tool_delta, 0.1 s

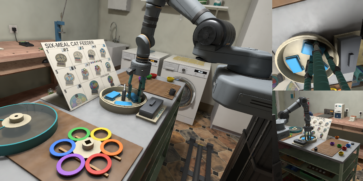R 48 376 800, -2 100 2, 100 2 9, 56. Base. Camera 409, 5 39 92, 99 -13 0

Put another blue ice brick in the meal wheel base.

R500499502499499501495 B500500500
